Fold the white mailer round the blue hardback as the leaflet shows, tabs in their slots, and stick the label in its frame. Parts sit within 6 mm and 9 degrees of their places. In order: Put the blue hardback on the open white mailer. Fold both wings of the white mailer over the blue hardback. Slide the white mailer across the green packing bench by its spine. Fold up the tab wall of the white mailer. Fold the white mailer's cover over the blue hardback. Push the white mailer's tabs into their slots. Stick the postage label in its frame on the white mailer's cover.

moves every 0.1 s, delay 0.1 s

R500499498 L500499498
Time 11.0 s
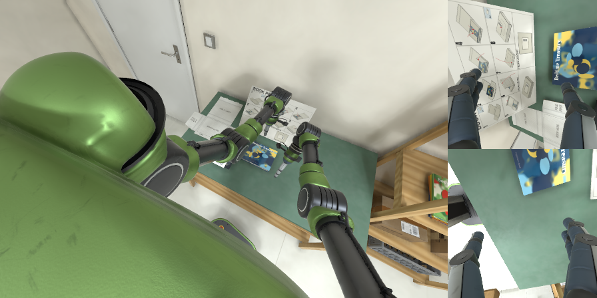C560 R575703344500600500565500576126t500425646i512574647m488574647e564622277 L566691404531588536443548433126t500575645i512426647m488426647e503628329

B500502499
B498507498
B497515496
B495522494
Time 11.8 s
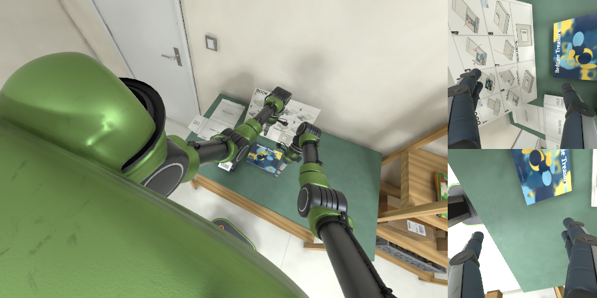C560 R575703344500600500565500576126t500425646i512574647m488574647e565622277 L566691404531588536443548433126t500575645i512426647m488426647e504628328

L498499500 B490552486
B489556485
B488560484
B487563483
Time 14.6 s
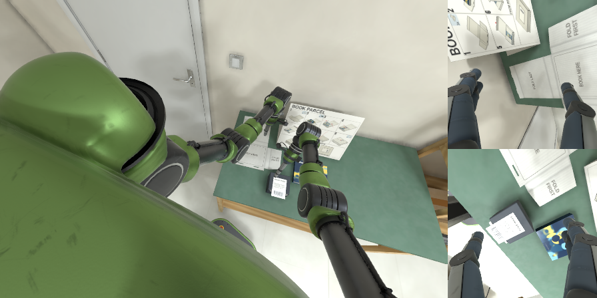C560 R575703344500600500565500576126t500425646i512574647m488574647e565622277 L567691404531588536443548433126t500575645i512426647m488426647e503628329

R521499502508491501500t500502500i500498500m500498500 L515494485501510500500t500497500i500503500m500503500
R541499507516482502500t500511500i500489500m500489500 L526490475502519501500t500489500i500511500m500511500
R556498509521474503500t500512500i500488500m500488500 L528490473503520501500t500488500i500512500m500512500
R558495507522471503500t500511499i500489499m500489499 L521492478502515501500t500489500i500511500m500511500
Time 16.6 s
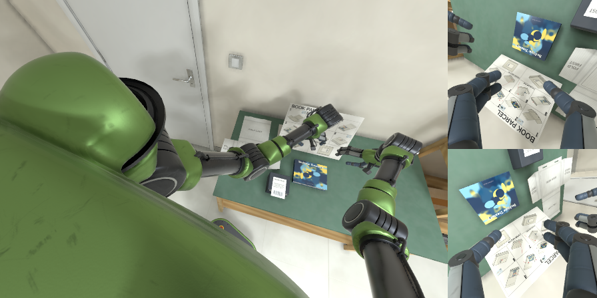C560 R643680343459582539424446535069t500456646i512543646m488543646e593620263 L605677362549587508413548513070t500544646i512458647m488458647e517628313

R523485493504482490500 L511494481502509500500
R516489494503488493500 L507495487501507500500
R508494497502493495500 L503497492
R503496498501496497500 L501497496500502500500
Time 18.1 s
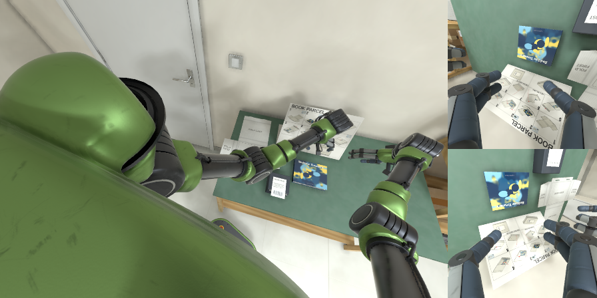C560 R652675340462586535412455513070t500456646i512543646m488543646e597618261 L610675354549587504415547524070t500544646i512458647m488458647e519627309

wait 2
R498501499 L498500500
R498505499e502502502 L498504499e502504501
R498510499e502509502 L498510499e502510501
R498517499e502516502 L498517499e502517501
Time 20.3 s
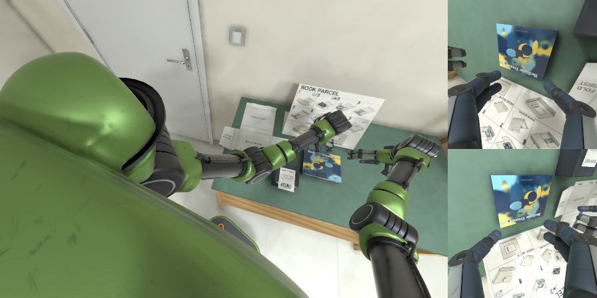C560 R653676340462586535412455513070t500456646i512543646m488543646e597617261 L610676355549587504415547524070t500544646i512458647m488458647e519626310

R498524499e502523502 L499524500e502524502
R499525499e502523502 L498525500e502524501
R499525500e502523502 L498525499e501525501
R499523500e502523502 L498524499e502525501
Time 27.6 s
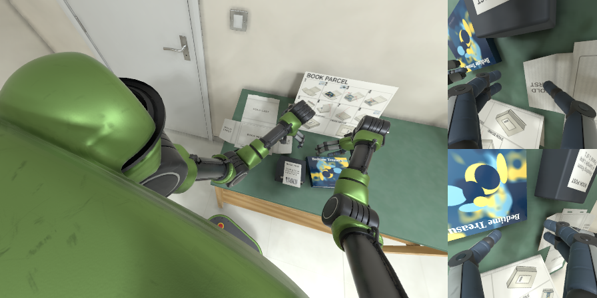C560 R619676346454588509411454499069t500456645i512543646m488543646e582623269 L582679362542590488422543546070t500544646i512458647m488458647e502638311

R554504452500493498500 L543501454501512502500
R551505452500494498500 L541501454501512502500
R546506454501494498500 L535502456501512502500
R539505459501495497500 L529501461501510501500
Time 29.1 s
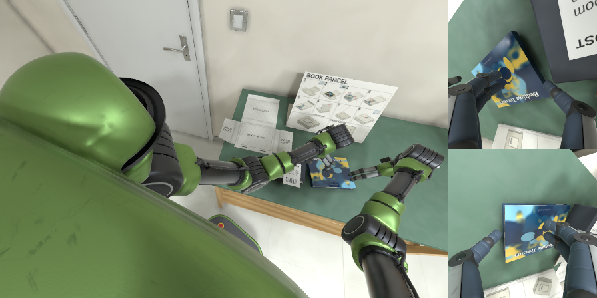C560 R649680319457590504410457487069t500456645i512543646m488543646e594626255 L605681336535592480434539564070t500544646i512458647m488458647e517632303

hold
R497499501 L497499501
hold
hold
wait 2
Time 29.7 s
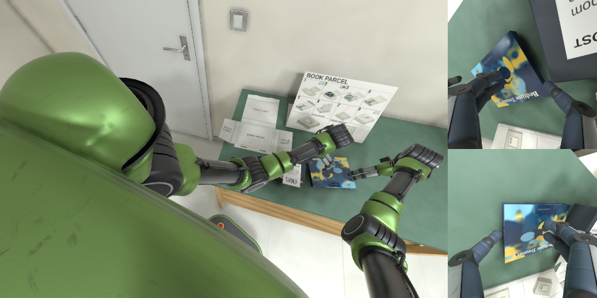C560 R648680320457590504410457487069t500456645i512543646m488543646e594626255 L605681336535592480434539564070t500544646i512458647m488458647e517632303

R497509499 L499510499
R496519499 L500520499
R494526499 L502526499500499500500
R493524500 L504524499
R491517501500500500500 L506516498
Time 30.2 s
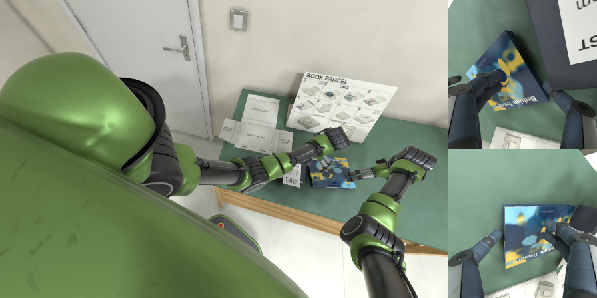C560 R648685320456590504411457487069t500456645i512543646m488543646e593626255 L605686336535592480434539564070t500544646i512458647m488458647e517632303

R489510501 L508509497
R488503502 L509503497
R487500502 L509500497
R490499502 L507499498
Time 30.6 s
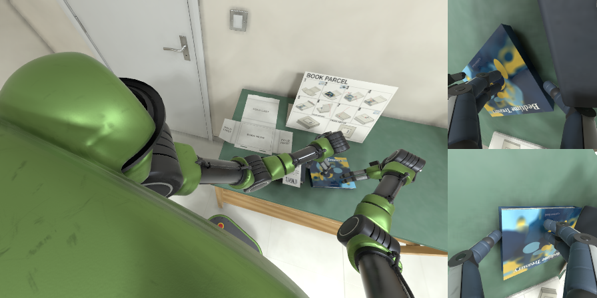C560 R645690320456590504411457487070t500455645i512543646m488543646e591628255 L608691335535592481433539563070t500544646i512458647m488458647e519630303

R493499502 L504498498
R495494502t500506500 L502493499t500495500
R496487503 L502486501t500493500
R498481506t500509500 L502480504t500492500
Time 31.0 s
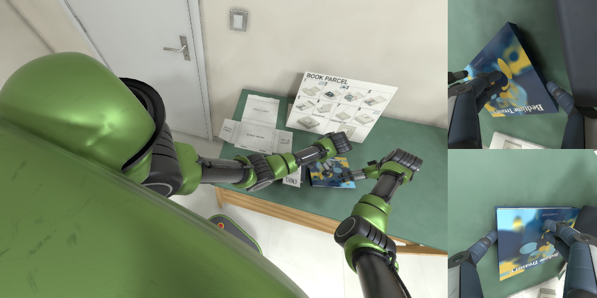C560 R643690320457590504410458488075t500450645i512543646m488543646e590629255 L609690335535592481433538563075t500550645i512458647m488458647e521628304

R499478508 L503477507t500491500
R499482507t500510500 L502482506t500490500
R499489504t500505500 L500489504t500494500
Rt500499500 Lt500501500
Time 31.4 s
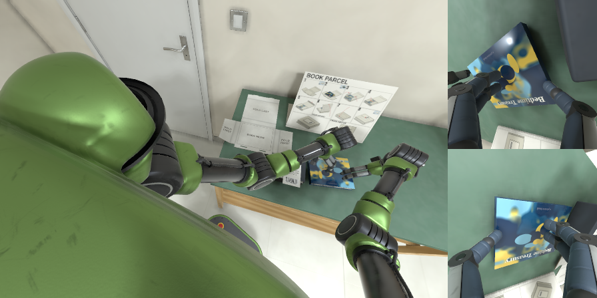C560 R643684323457590504410457487067t500458645i512543646m488543646e591627256 L611684337535592481433539563068t500542645i512458647m488458647e522627305

Rt500496500 Lt500503500
Lt500504500
hold
hold
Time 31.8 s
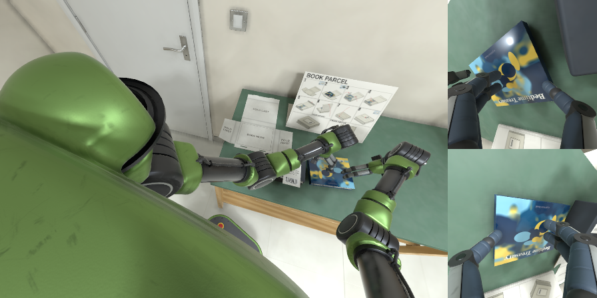C560 R643683323456590504411457487069t500456645i512543646m488543646e591627256 L611683337535592481433539563069t500543645i512458647m488458647e522627305

hold
R504499512505508501500 L497499505499490498500
R509499524510516501500 L495499511499479497500
R513499533514522502500 L493498515498471496500
R513499534514523502500 L493499517498469496500
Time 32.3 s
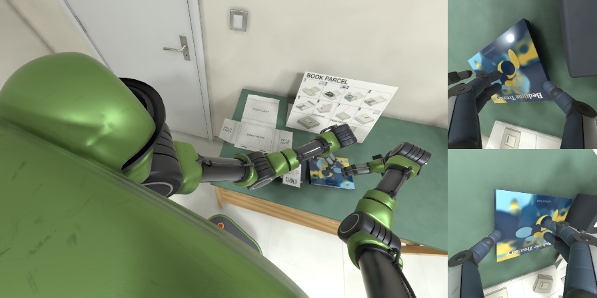C560 R645683327456589511410457492070t500456645i512543646m488543646e592626257 L610683339539591484428541556069t500544645i512458647m488458647e521628305

R511502531513521502500 L494502515498472496500
R508506525511518501500 L495507511498477497500
R503513516507511501500 L498513506499485498500
R498518507 L501517502
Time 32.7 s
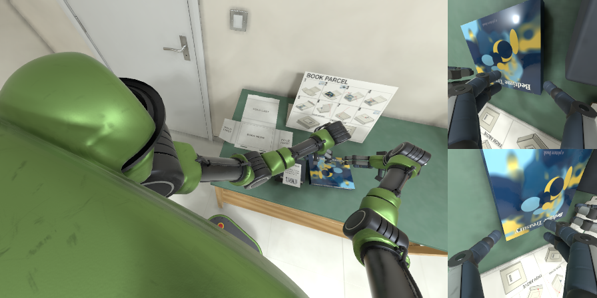C560 R649684338460584536411455508070t500456645i512543646m488543646e594623258 L609684344546589496415545528069t500544645i512458647m488458647e519629306

R493517503 L505516500
R489512501 L508511498
R487506501 L510505498
R486501501 L511501499
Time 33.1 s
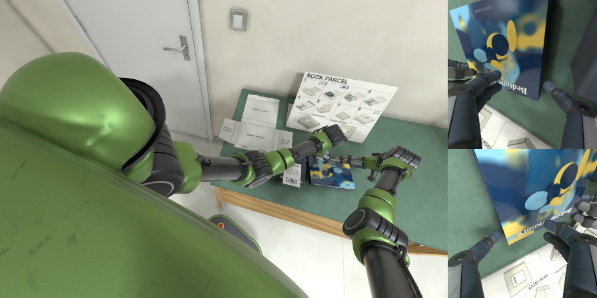C560 R648689341461583540412454510070t500456645i512543646m488543646e594623259 L610690345547588499414546523069t500544645i512458647m488458647e520628307

R490499505500502500500 L509499505500502500500
R494500509500504500500 L508499511500504500500
R498501512500505500500t500506501 L507499517500506499500t500495501
R500501513500505501500t500508501 L506500519500506499500t500493501
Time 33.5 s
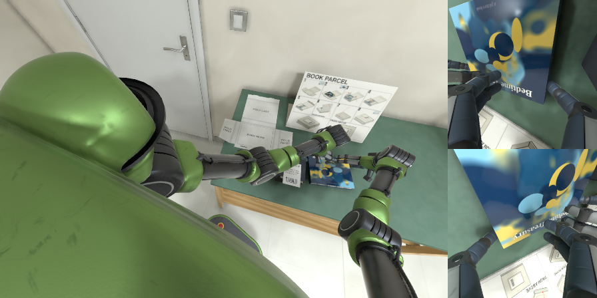C560 R646690342463583541412454512075t500450645i512543646m488543646e592625259 L614690346546589498414545524075t500549645i512458647m488458647e524624309

R500500514500505501500t500509501 L506500520500506498500t500491501
R499500513500505501500t500510501 L506500518500506498500t500491501
R497500510t500511501 L505499513t500490500
R496501506500502501500t500512501 L503499507501503498500t500490500
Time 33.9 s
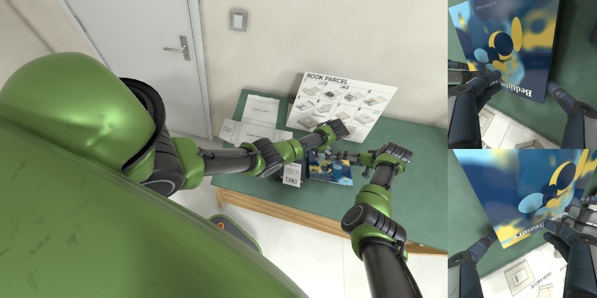C560 R647690346466584543413455518075t500450645i512543646m488543646e593621262 L615690353545589495415545529074t500548646i512458647m488458647e528618313

Rt500513500 L502499503t500489500
Rt500514500 Lt500489500
Rt500514500 Lt500488500
Rt500515500 L502499499
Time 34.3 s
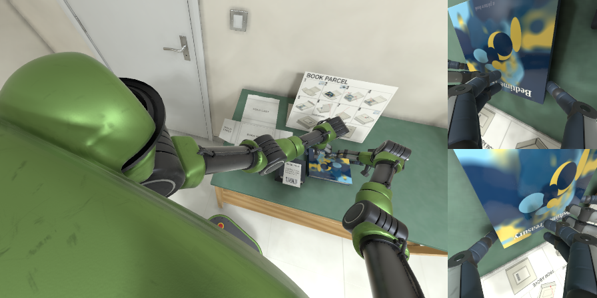C560 R648690347467584544413455520074t500452646i512543646m488543646e593620263 L615690354545589495416544531073t500547645i512458647m488458647e528616314

Lt500487500
Rt500516499
Lt500486500
Rt500516499
Rt500517499 Lt500485500
R494500500
R498500499t500517499 L498498499t500485499
R502499497500498501500t500518499 L494498498500500498500t500485499
R504499492 L490498494t500485499
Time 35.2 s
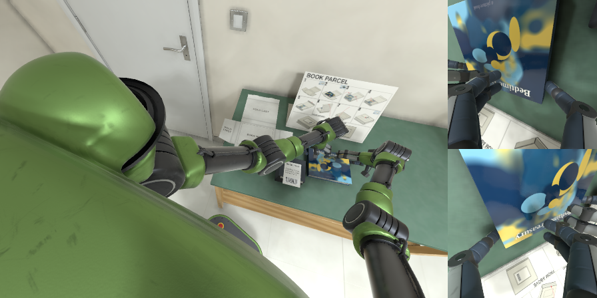C560 R648690347467584543413455520070t500456646i512543646m488543646e594620263 L614690355545589495416544531070t500545646i512458647m488458647e528617314

R503498487 L489498488
R499498480t500510499 L489498481
R495497476t500505499 L491498476t500493500
R492498475t500502499 L494498475t500497500
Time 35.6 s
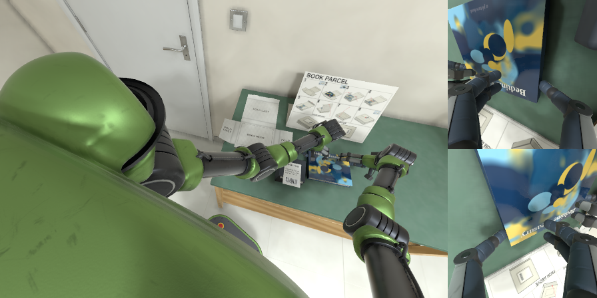C560 R650690342466584543413455519059t500466645i512543646m488543646e594621260 L611690350546589495416545531061t500536645i512458647m488458647e523624311

R490499479t500499500 L497498477t500499500
R488499487t500498500 L502498483t500501500
R487500494500500501500t500497500 L507499489t500502500
R485500499t500497500 L511499493t500502500
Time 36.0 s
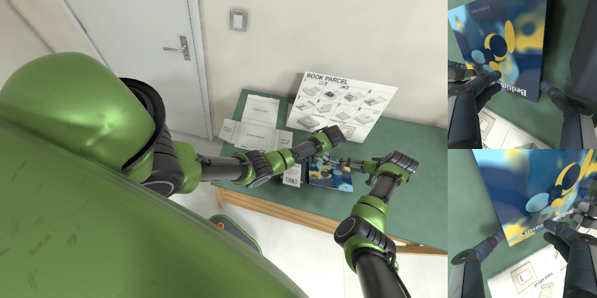C560 R647690336466583543413455519064t500462645i512543646m488543646e590629254 L610690344546589495416545531064t500539646i512458647m488458647e520628307

R484501501t500499500 L513499495t500501500
R486502502t500501500 L511499496
R490502502t500505501 Lt500495500
R492498502t500509501 L505495498t500491500
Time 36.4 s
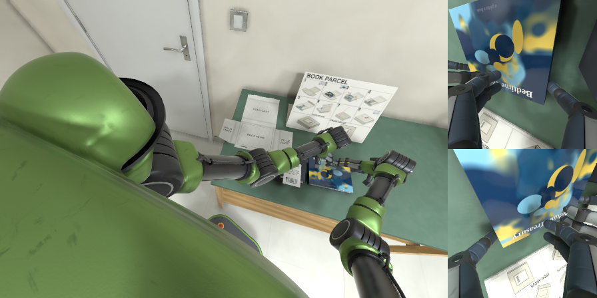C560 R645689337467584544413455519076t500450645i512543646m488543646e588631253 L614690343545589495416544531075t500550645i512458647m488458647e523625307

R494492502t500511501 L504489500
R495486505t500514501 L504483503t500487501
R496481507t500516501 L505478505t500485501
R495484507t500517500 L504481504t500483501
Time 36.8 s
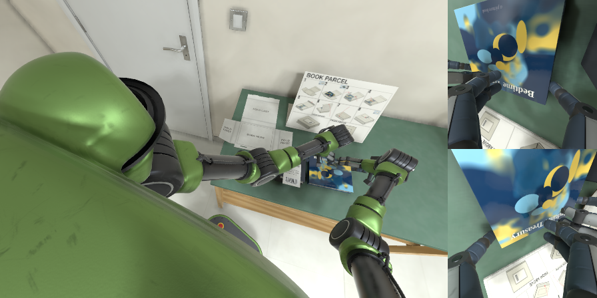C560 R644686337466584543413455519078t500448645i512543646m488543646e587631253 L614687343545589495416544531077t500552645i512458647m488458647e523625307

R495490505t500519500 Lt500482500
Rt500520500 L503493500t500480500
Rt500522499 Lt500479499
Rt500522499 Lt500478499
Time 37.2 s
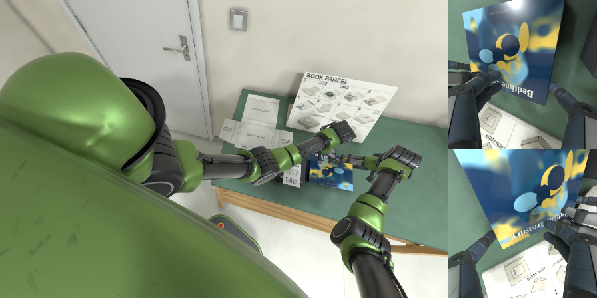C560 R645683338466584543413455519077t500449645i512543646m488543646e588630254 L614684345545589495416544531077t500551645i512458647m488458647e524624308

Rt500523499 Lt500477499
Rt500524499 Lt500476499
Rt500525498 Lt500476498
Rt500526498 Lt500475498
Rt500526498 L505496497
Rt500526498 Lt500475498
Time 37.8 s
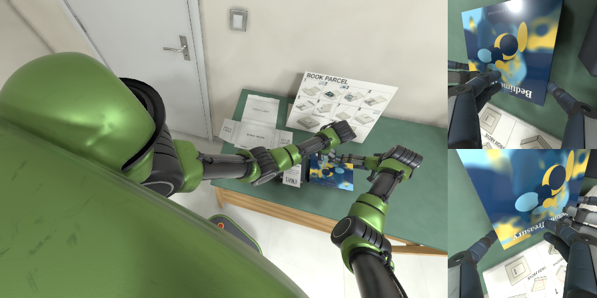C560 R645683338467584543413455520074t500452645i512543646m488543646e588630254 L613684345544590495415543530073t500548645i512458647m488458647e524624308

R492501503t500527497 L506497498t500474498
R493504508t500527497 L507500503t500473497
R494509514t500528497 L509505509t500473497
R494512520 L510507514t500473497
R494514521t500528497 L511508517t500473497
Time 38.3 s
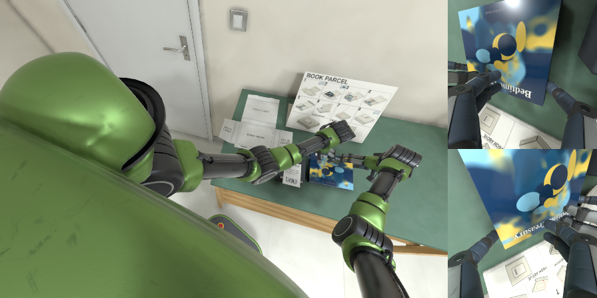C560 R646684340467584543413456520072t500453645i512543646m488543646e589629256 L613685347544590495415543530072t500547645i512458647m488458647e524623309

R494513521 L510508516t500472497
R494511518t500528496 L510506513
R495509513t500528496 L507504509t500471497
R496506508 L503501506t500471496
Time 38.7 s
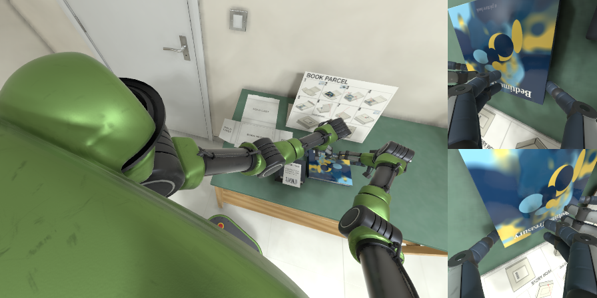C560 R647688345467584543413456520071t500454646i512543646m488543646e592622261 L614690352544590495415543530072t500546645i512458647m488458647e528618313

R499503504t500528496 L498500504500501496500
R502502501 L495499502
R505501500 L492497502t500478497
R505500499t500520497 L491496501t500482497
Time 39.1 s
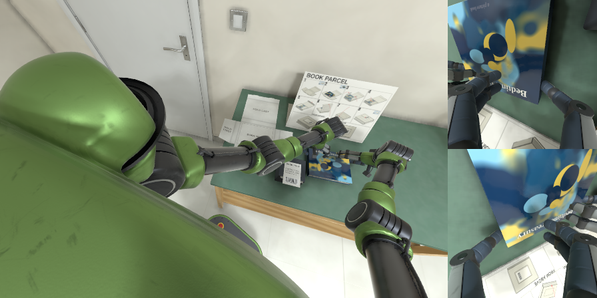C560 R650690347467584543413455519063t500462645i512543646m488543646e595618264 L613691355544589495415544530062t500537645i512458647m488458647e526618314

R503499499t500514498 L493496500t500488498
R501498498t500508499 Lt500493499
R499498499t500502500 Lt500498500
Rt500497500 Lt500501500
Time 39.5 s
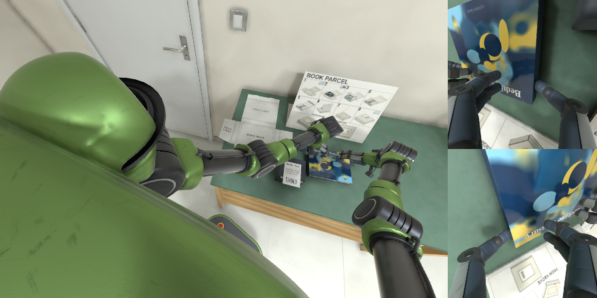C560 R652690346465583543413454519052t500474644i512543646m488543646e598614265 L610691355546589495416545531054t500528644i512458647m488458647e523623313

Rt500494501 L499498500t500504500
Rt500491501 Lt500506500
Rt500490501 Lt500507501
Rt500489500 Lt500510501
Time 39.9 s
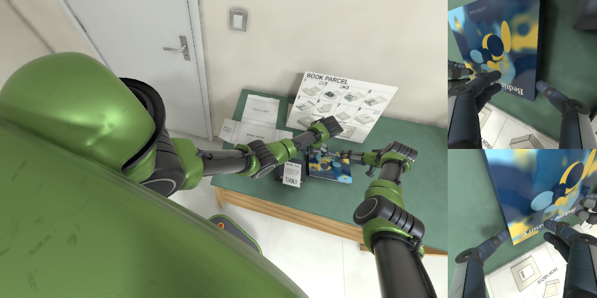C560 R652690347465583543413454519057t500468645i512543646m488543646e598614265 L611690355547588495417546531058t500532645i512458647m488458647e523623313

Rt500491500 Lt500509501
hold
hold
Lt500502500
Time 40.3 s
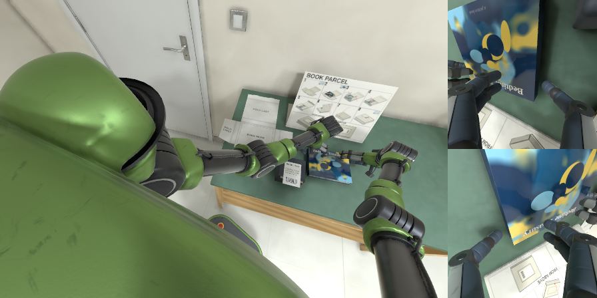C560 R652690347465583543413454519068t500457645i512543646m488543646e598614265 L611690355547588495417546531068t500542646i512458647m488458647e523623313

hold
R498498498
hold
hold
R498498498
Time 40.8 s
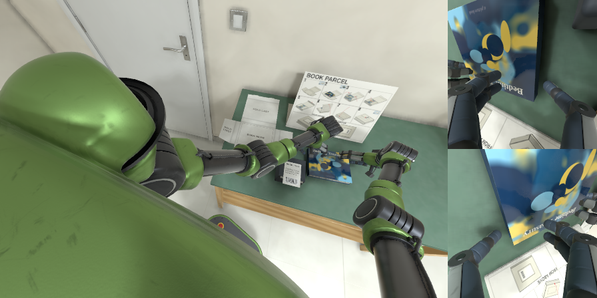C560 R652690346465583543413454519069t500456645i512543646m488543646e598614265 L611690355546588495417546531069t500544646i512458647m488458647e523623313

hold
hold
hold
R497498492 L497499492
R495498485 L496499485
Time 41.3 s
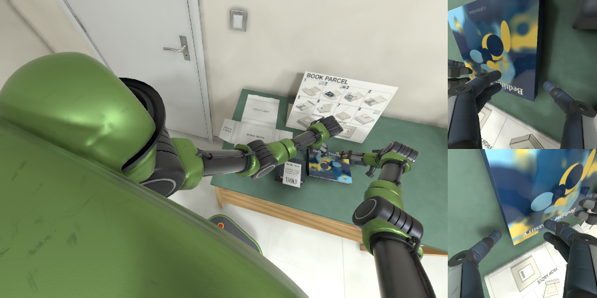C560 R652690346465583543413454519069t500456645i512543646m488543646e598615264 L611690355546588495417546531070t500544646i512458647m488458647e523623313

R493499480500499500500 L495499479500499500500
R492499479 L495498478
R493499481 L495499479
R493499483 L496499482
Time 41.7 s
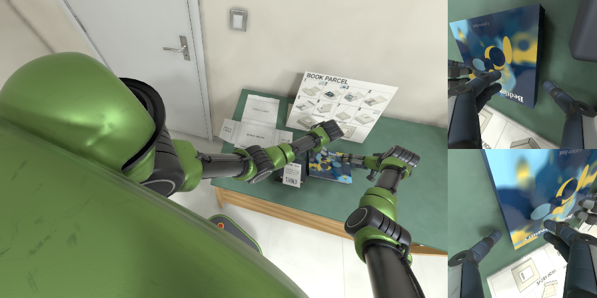C560 R651690341465583543413454518069t500456645i512543646m488543646e594622259 L610690350546588495416546530070t500544646i512458647m488458647e520627309

R491499488 L500500486
R489499493 L505499490
R488499499 L508499493
R487499501 L510499495
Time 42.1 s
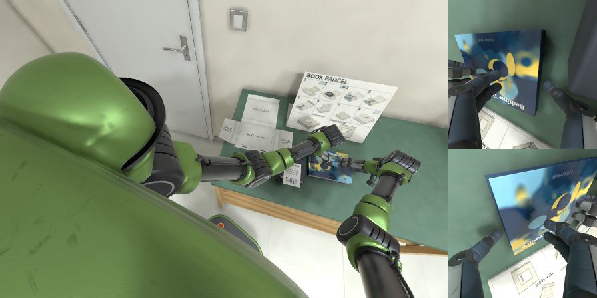C560 R648690336465583543413454518069t500456645i512543646m488543646e591628255 L610690345546588495416546530070t500544646i512458647m488458647e519629307

R487499502 L511499496
R487499502 L511498497
R489500502 Lt500496500
Rt500506500 L506500498
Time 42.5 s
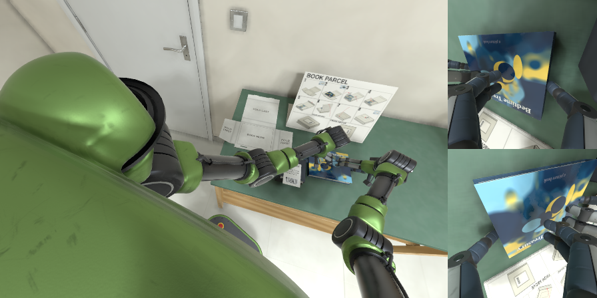C560 R645690337465583543413454518075t500451645i512543646m488543646e589630254 L613690343546589495416545530075t500550645i512458647m488458647e523626307

Rt500509501 Lt500490500
R495501501t500512501 L503500499t500488500
R495498501t500513501 L503497499t500486501
R495495501t500515501 L503493499t500485501
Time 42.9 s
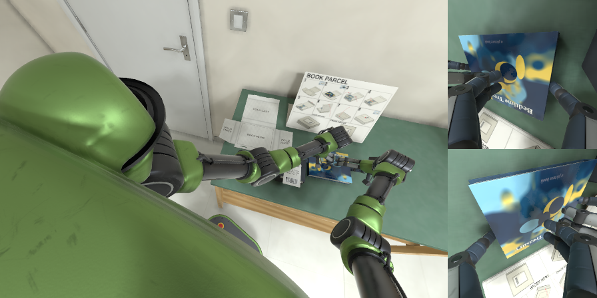C560 R645689337466584543413455518078t500448645i512543646m488543646e588630254 L614690343545589495415544530077t500552645i512458647m488458647e524624307

R495491501t500516501 L504489500t500483501
R495487502t500518500 L503485500t500482500
R495485504t500520500 L503482502t500480500
R494484505t500521499 L503481502t500479499
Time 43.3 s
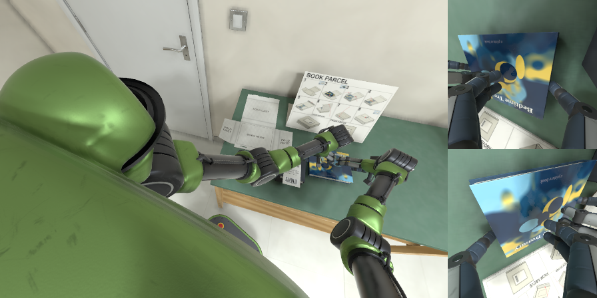C560 R644687337466584543413455519078t500448645i512543646m488543646e587630253 L613688343545589495415544530077t500551645i512458647m488458647e523625307

R494488505t500522499 L504485502500500498500t500478499
R494493504t500523499 Lt500477499
R494497503t500523499 L505494499t500477499
Rt500524498 Lt500476498
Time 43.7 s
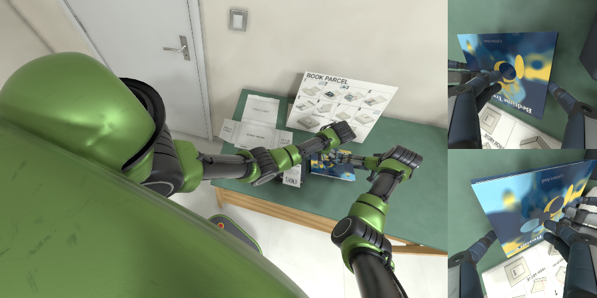C560 R645683338466584543413455519076t500450645i512543646m488543646e588630254 L614684345545589495415544529075t500550645i512458647m488458647e524624308

Rt500525498 Lt500475498
R492500502t500525498 Lt500474498
Rt500526498 Lt500474497
Lt500474497
Rt500527497 Lt500473497
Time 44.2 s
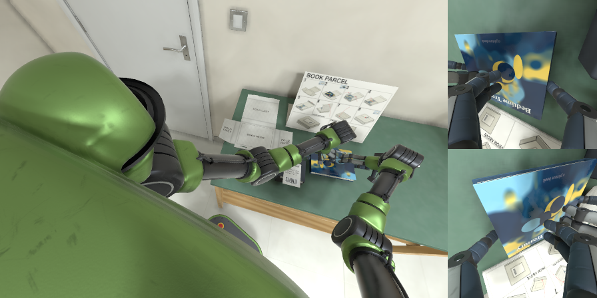C560 R645683338467584543412456519073t500452645i512543646m488543646e588629255 L613684345544590496415544529073t500547645i512458647m488458647e524624308

Lt500473497
Rt500527497
R490500504t500527497 L506495500t500472497
R486497516501500502500t500528497 L503491513500503497500
R482494529501502502500 L499488528500504497500
R478491540500503502500t500528497 L496485540500505496500t500472496
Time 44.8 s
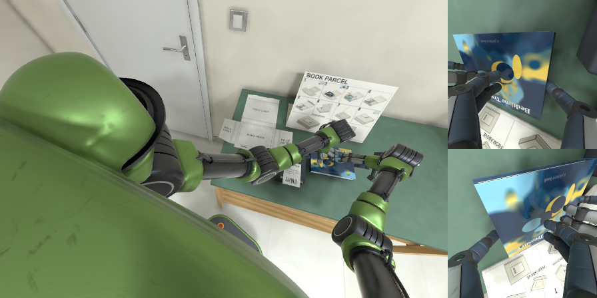C560 R645682340467584543412456519072t500454645i512543646m488543646e588629255 L612684347544590495415543530072t500546645i512458647m488458647e523624309

R475490544500504502500t500528496 L494484544500506496500t500471496
R471490542500504502500t500529496 L489485541500506497500
R465491538501503503500 L484486537500505497500t500471496
R458493533501502503500 L476488530t500470496
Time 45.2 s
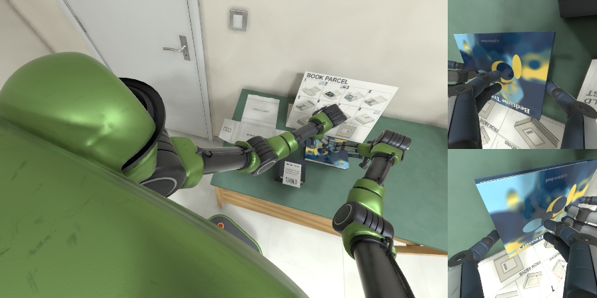C560 R640679353470584544413456524071t500455645i512543646m488543646e588623263 L607680362544590492417543534071t500546645i512458647m488458647e523621315

R451495529 L469490524
R443496526 L461493519
R437498523t500529496 L456494516
R433499522501498502500 L452496514
